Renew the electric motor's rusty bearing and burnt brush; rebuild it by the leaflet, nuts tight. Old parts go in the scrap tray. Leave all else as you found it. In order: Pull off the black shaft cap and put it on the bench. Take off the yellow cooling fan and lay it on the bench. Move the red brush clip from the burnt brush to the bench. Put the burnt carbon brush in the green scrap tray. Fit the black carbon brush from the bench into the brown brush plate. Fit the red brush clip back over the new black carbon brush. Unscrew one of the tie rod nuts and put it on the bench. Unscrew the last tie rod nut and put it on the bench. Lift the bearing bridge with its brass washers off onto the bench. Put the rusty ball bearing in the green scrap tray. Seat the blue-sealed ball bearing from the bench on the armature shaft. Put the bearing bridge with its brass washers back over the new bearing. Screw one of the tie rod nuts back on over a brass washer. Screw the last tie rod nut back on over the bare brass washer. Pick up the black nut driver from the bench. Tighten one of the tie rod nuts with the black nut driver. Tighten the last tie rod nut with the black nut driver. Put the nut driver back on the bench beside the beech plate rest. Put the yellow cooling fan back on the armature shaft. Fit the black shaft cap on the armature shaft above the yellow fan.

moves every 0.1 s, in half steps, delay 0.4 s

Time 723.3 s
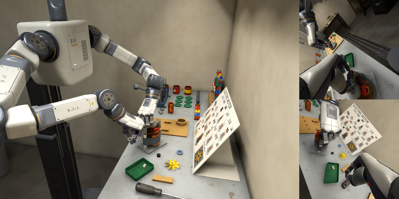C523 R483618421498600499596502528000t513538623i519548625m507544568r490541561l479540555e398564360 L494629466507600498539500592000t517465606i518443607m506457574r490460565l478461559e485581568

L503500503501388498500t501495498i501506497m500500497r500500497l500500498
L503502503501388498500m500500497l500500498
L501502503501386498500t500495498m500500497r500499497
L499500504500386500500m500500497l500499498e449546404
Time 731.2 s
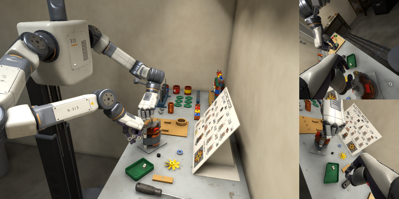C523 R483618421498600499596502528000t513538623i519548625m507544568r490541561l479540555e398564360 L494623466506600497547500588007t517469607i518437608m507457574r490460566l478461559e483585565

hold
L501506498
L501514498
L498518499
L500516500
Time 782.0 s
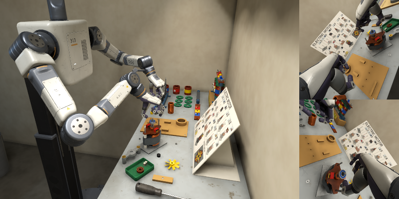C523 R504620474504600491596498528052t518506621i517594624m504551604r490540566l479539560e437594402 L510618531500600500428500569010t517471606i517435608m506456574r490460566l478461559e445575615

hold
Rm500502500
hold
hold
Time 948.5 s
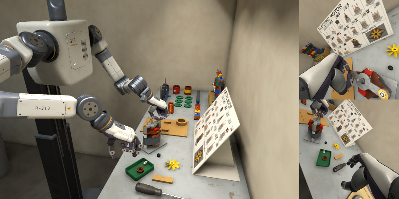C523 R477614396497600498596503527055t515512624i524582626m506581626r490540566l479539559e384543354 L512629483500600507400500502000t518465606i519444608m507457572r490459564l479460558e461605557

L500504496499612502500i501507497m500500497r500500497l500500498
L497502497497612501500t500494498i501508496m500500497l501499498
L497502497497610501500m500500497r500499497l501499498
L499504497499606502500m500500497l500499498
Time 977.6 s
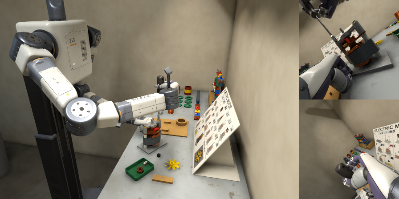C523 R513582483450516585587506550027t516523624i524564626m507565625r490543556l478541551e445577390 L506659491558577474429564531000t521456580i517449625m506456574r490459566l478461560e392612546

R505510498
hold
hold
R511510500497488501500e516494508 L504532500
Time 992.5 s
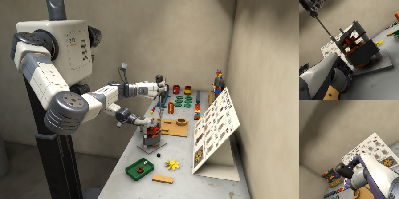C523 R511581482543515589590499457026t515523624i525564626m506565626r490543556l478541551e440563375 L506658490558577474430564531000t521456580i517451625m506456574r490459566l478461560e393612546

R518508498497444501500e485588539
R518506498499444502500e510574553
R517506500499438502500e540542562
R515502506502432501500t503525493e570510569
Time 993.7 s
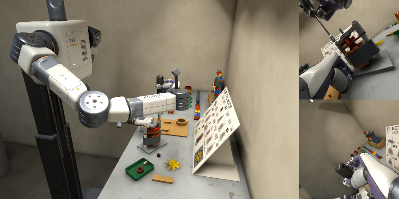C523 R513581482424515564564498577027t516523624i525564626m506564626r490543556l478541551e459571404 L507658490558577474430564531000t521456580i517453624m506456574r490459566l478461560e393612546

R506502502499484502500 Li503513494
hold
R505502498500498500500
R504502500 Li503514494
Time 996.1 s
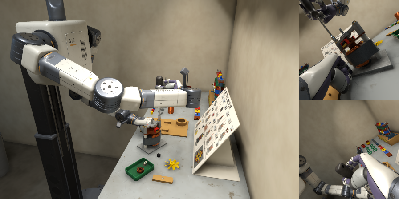C523 R513582482417517553553498585027t516523625i525565626m506564626r490543556l478541551e465567412 L506659490559577474430564531000t521456580i516449625m506456574r490459566l478461560e393612546

R503512497500510500500
R504514495500510500500t498525492i498489497
Li504517493
Li504517493
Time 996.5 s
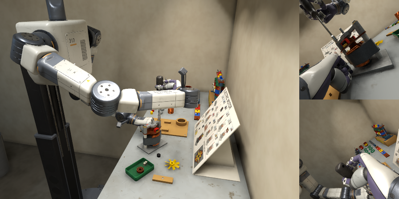C523 R513582483420517557558499582026t517523625i525565626m506564626r490543556l478541551e462569409 L506658491559577474430564531000t521456580i518449626m506456574r490459566l478461560e393612546

hold
Li504517493
hold
R505514498497502501500t499532489i497485495m499483492
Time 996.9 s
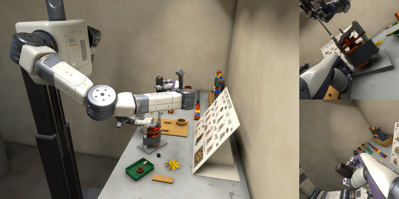C523 R512583482422517561561498579026t517523624i525565626m506564626r490543556l478541551e460570406 L506658490558577474430564531000t521456580i517450625m506456574r490459566l478461560e393612546

R505512493500506500500t501543481i496479492m499478488
R504510491502510501500m499477488
R503510493502518501500t501544480i496478492
R502510494500526500500
R501508496500530500500
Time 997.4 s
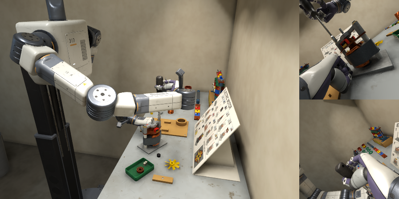C523 R512583482423517561562498578026t517524624i525565626m506564626r490543556l478541551e460571405 L507658490558577474430564531000t521456580i517452625m506456574r490459566l478461560e393612546

R501508496499530502500
R503508497499528502500
R503508497500528500500
R501508498500530500500 Li504515494
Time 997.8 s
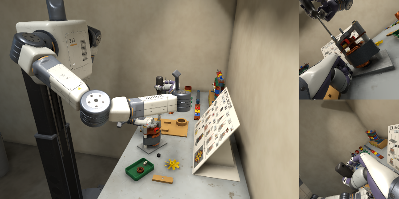C523 R512583481432516572572497569025t517524624i525564626m507564625r490543556l478541551e452575397 L507658490558577474430564531000t521456580i517452624m506456574r490459566l478461560e393612546

R501506498499530502500
R501508496499530502500 Li503514494
R501508496500530500500 Li504515493
R501506498498528499500
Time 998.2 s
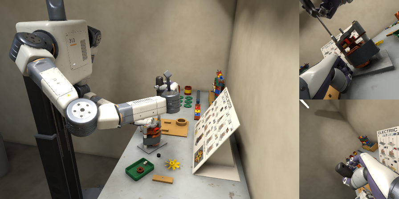C523 R512583481447516583584497554025t517524624i525564626m507564625r490543556l478541551e444578390 L507658490558577474430564531000t521456580i517452624m506456574r490459566l478461560e393612546

R500508500500528500500 Li503514494
R503508499500530500500
R503508499499530502500 Li504516493
R503508499499528502500
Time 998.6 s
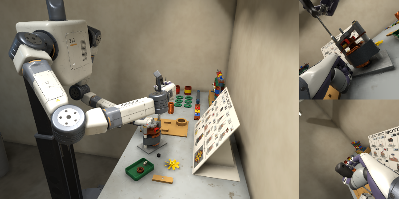C523 R512582481465516592593497536025t517524624i525564626m507564625r490543556l478541551e436579384 L507658490558577474430564531000t521456580i517452625m506456574r490459566l478461560e393612546

R502508501500528500500 Li504517492
R502506501498530499500t500543480
R502506501498530499500
R503506499500528500500 Li505518492
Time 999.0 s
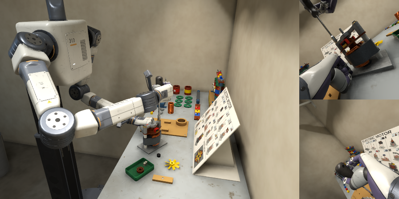C523 R512582481484516597599497516025t517524624i525564626m506564625r490543556l478541551e432577378 L506658490558577474430564531000t521456580i517451625m506456574r490459566l478461560e393612546

R503508499500528500500
R503506499499528502500
R502506501497530501500
R502506501497530501500
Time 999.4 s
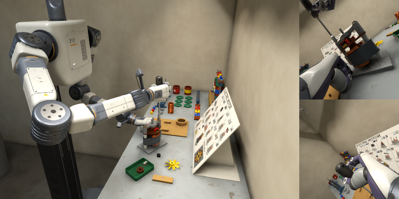C523 R512582481504516599600497496025t516524624i524564626m506564625r490543556l478541551e435564372 L507658490559577474430564531000t521456580i517451625m506456574r490459566l478461560e393612546

R501504503500528500500 Li505518492
R502502501500528500500
R501504503498528499500
R501506503498528499500
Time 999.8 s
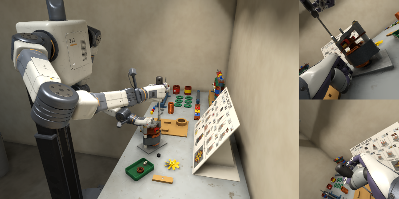C523 R511583481524516596597497476025t516524624i524564626m506564625r490543556l478541551e441555372 L507658490559577474430564531000t521456580i517451625m506456574r490459566l478461560e393612546

R501508503500528500500 Li505518492
R501508503500528500500
R503508503498526499500
R506506502498520499500 Li505517492
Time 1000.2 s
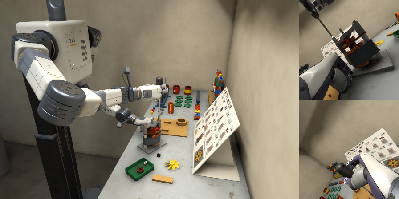C523 R511583481542516589591497458025t516524624i524564626m506564625r490543556l478541551e444557376 L507658490558577474430564531000t521456580i517452625m506456574r490459566l478461560e393612546

R506506502500514500500
R504506500500510500500
R504504501500510500500
R506506502499510502500
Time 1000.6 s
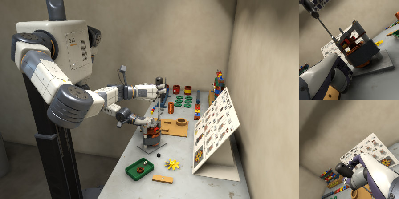C523 R511583481558516580581497442025t516524624i524564626m506564625r490543556l478541551e447562381 L507658490558577474430564531000t521456580i517453624m506456574r490459566l478461560e393612546

R506506502499512502500
R506506502498518499500
R503506503498522499500
R506506502500520500500
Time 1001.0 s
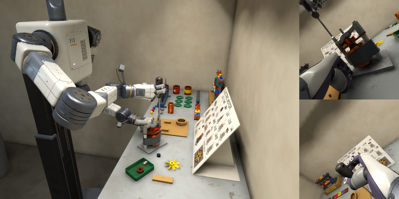C523 R511583481564516575577498436025t516524624i524564626m506564625r490543556l478541551e448565383 L507658490559577474430564531000t521456580i517452625m506456574r490459566l478461560e393612546

R506504502500514500500
R506506500500510500500
R506506500498510499500
R506506500497510501500
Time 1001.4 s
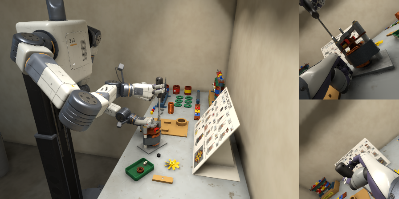C523 R511583481573516567568497427025t516524624i524564626m506564625r490543556l478541551e450570389 L507658490559577474430564531000t521456580i517452625m506456574r490459566l478461560e393612546

R506504502499512502500
R506506502500518500500
R505506504500522500500
hold
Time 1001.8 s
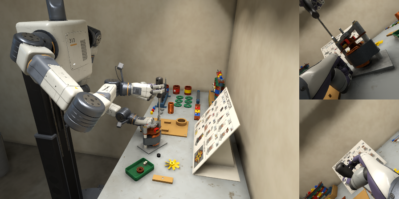C523 R511583481578516561562497422025t516524624i524564626m506564625r490543556l478541551e451572392 L507658490559577474430564531000t521456580i517452625m506456574r490459566l478461560e393612546

hold
hold
R507504498498488499500
R509502499496480500500t498538484i497481493m499480490
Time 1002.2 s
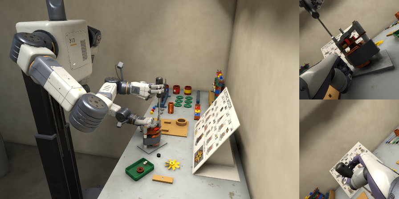C523 R511583481584516551552498415025t516524624i524564626m506564625r490543556l478541551e452576398 L507658490559577474430564531000t521456580i517452625m506456574r490459566l478461560e393612546

R509498499497482501500t497535487i497483494m499482491
R509492499t497532489i498484495m499483493
R506486500t497530490i498485495m499484493e506486496
R506484500499498497500t497529491i498486496 Li505518492
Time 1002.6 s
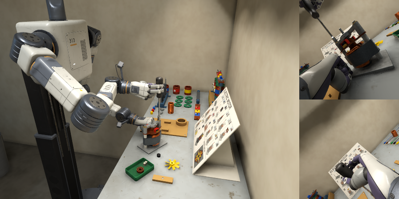C523 R511583481582516555556497417025t516524624i524564626m506564625r490543556l478541551e451574395 L507658490559577474430564531000t521456580i517452625m506456574r490459566l478461560e393612546

R507490498498482499500t497528491i498488496m499486494
R510496495498464499500t502528491i498491497
R513500494500450500500t505527492
R513502494500440500500t506527492e463434424 Li504516493
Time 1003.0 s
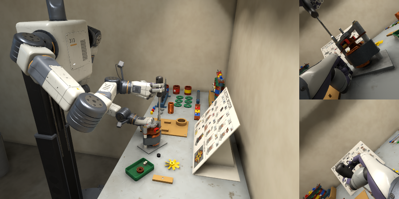C523 R511581481579517559560497420026t513523625i525563626m507564626r490543556l478541551e452571393 L507658490559577474430564531000t521456580i517452625m506456574r490459566l478461560e393612546

R514502497500434500500e460434429
R514500497500430500500t506526492
R514500497499432502500 Li504515493
R514500497499436502500
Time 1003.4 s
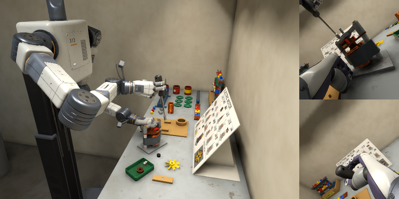C523 R512580482561517577579496439026t509523624i524562625m506565626r490543556l478541551e446562380 L507658490558577474430564531000t521456580i517453624m506456574r490459566l478461560e393612546

R513502501499442502500
R513508501497452503500t505526493e458610527
R514510497497460503500e468610544
R514508497499460502500e493582551
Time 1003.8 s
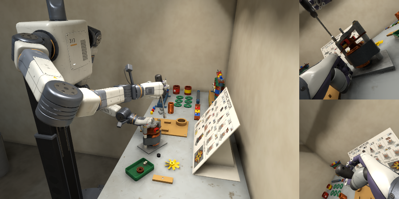C523 R512580482520517597598496480026t512523624i524563626m506565626r490543556l478541551e439557372 L507658490558577474430564531000t521456580i517453624m506456574r490459566l478461560e393612546

R515502501502448501500
R516500504502436501500
R517500506500430500500
R516500508500430500500 Li504517492
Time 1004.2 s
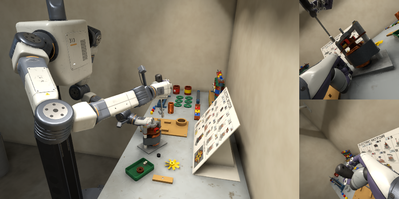C523 R512580482487518597599497513026t514523625i524563626m506564626r490543556l478541551e433576379 L507658490558577474430564531000t521456580i517452625m506456574r490459566l478461560e393612546

R514500509499434502500t504526492
R510504508499440502500
R508502507499448502500 Li504517492
R509502505498456499500
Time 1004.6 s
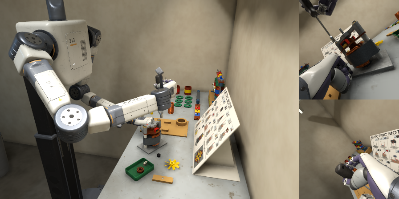C523 R513580482447518583584497554026t514522625i524563626m506564626r490543556l478541551e448577394 L507658490559577474430564531000t521456580i517452625m506456574r490459566l478461560e393612546

R509502504498464499500 Li505518492
R507504503499470502500
R506502502499480502500
R506502502 Li504517492
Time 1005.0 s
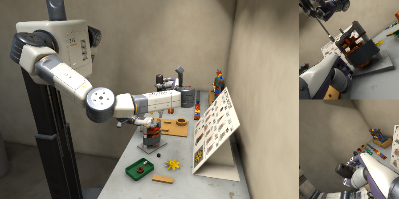C523 R513580483419517556556497583026t515523625i524564626m506564626r490543556l478541551e464569413 L507658490559577474430564531000t521456580i517452625m506456574r490459566l478461560e393612546

hold
hold
hold
L497534507
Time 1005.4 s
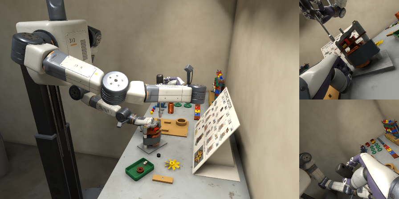C523 R513580483410517541541497591026t516523625i524564626m506564626r490543556l478541551e470563425 L507658490558577474430564531000t521456580i517453624m506456574r490459566l478461560e393612546

hold
R504502501
hold
hold
hold
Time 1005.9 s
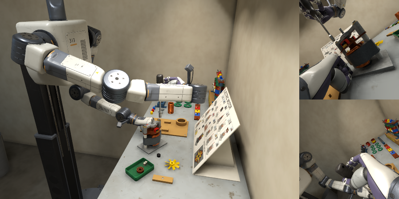C523 R513580483410517540541498591026t516523625i524564626m506564626r490543556l478541551e470563425 L507658490558577474430564531000t521456580i517452625m506456574r490459566l478461560e393612546

R504504501497500501500
R501504503495500502500
R500504500495500502500
hold
hold
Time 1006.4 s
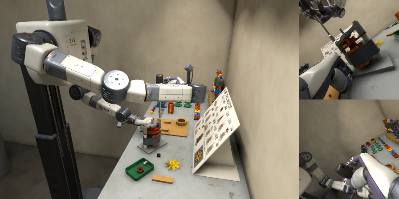C523 R513580483410517540541498591026t516523625i524564626m506564626r490543556l478541551e469563424 L507658490558577474430564531000t521456580i517452625m506456574r490459566l478461560e393612546

R506502502
hold
hold
R506506500
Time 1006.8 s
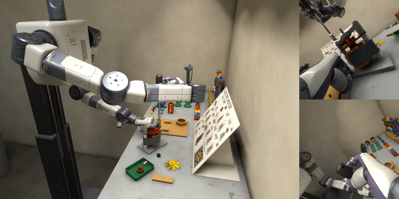C523 R512580483410518540541501591026t516523625i524564626m506564626r490543556l478541551e469564423 L507658490558577474430564531000t521456580i517452625m506456574r490459566l478461560e393612546

R506510500
R506512500
R506510502
R508508501501504503500
R509504499501506503500
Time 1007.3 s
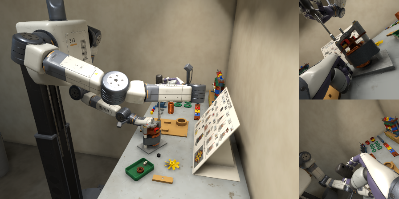C523 R512581483410518540541500591026t516523625i524564626m506564626r490543556l478541551e469564423 L507658490558577474430564531000t521456580i517452625m506456574r490459566l478461560e393612546

R506504500500508500500
R503504503500508500500e488510470
R499504502500510500500
R497504497500510500500t502526493i498488497
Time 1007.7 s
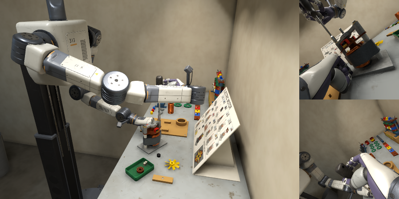C523 R513582483411517542543500590026t516523625i524564626m506564626r490543556l478541551e469565423 L507658490558577474430564531000t521456580i517452625m506456574r490459566l478461560e393612546

R500504494499510502500
R505504491499508502500 Li504516492
R511504493500508500500
R513506499500508500500
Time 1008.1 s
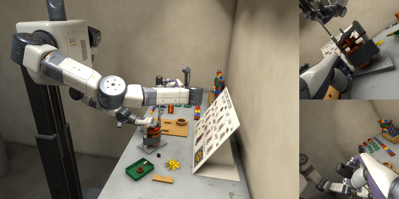C523 R512582483414517547548500588026t516523625i524564626m506564626r490543556l478541551e466567416 L507658490558577474430564531000t521456580i517452625m506456574r490459566l478461560e393612546

R509506504500510500500 Li504518492
R504506506499510502500
R502506501499510502500
R501506498499508502500 Li504517492
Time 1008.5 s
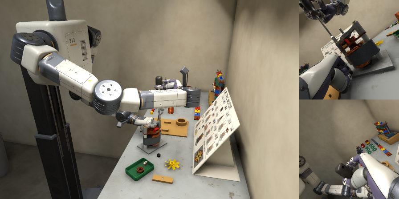C523 R513582482417517552553500585026t516522625i525564626m506564626r490543556l478541551e464569413 L507658490559577474430564531000t521456580i517451625m506456574r490459566l478461560e393612546

R503508497500508500500
R503510499500508500500
hold
hold
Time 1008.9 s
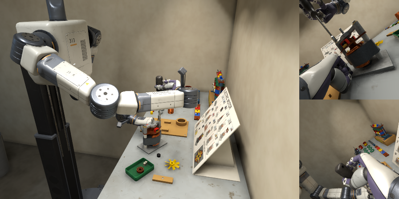C523 R512582483420517558559500581026t516522625i525564626m506564626r490543556l478541551e461571409 L507658490558577474430564531000t521456580i517453624m506456574r490459566l478461560e393612546

Rt500526492i497488496m499487494
hold
L498534506
R507510498499502502500t502537486i497483494m499482491
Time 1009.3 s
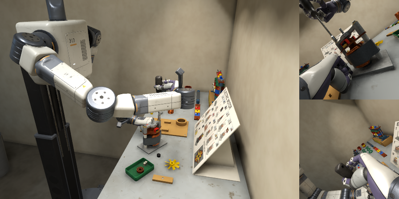C523 R512582483422517561561500579026t516523625i524564626m506564625r490543556l478541551e459572407 L507658490558577474430564531000t521456580i517452625m506456574r490459566l478461560e393612546

R508510497501506503500t503544480i497479491m499478488
R507508494501514503500t503545479i497477491m499477488 Li504518492
R505508493499522502500
R502508494499526502500t503545480
R501508496499528502500
R501508496499530502500 Li504516493
R501508496499530502500
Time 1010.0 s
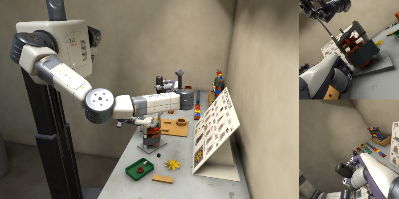C523 R512582482426515566566499575025t516523625i525564626m504563625r490543556l478541551e456575403 L507658490558577474430564531000t521456580i517452625m506456574r490459566l478461560e393612546

R501506496500528500500
R501506498498528499500 Li503515493
R501508498500528500500
R501508498499530502500t502545480m503477488
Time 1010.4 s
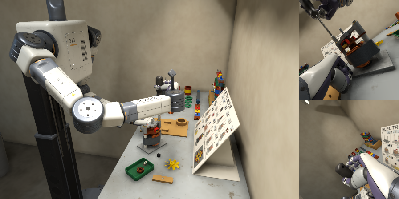C523 R512582482440515579580500560025t516523625i526563626m502563625r490543556l478541551e447579394 L507658490558577474430564531000t521456580i517453624m506456574r490459566l478461560e393612546

R501506496499530502500
R501506496500530500500
R503504499500528500500i494477491m497479490
R502504501500528500500
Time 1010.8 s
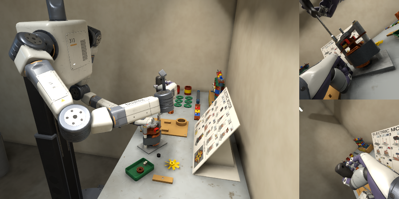C523 R512582482457515589590499544025t516523625i526563626m502563625r490543556l478541551e439582388 L507658490558577474430564531000t521456580i517452625m506456574r490459566l478461560e393612546

R500508500500528500500
R498512499500528500500m502476487
R500510500499528502500
R502508501499528502500 Li504517492
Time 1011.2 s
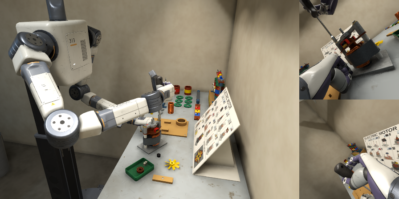C523 R512583482476515596597500525025t516523625i525563626m504563626r490543556l478541551e433581382 L507658490558577474430564531000t521456580i517452625m506456574r490459566l478461560e393612546

R502504501500528500500t501545479m498479489
R501504498500528500500
R504506495500530500500m496480490 Li504517492
R503508497497532501500m494481491 Li504517492
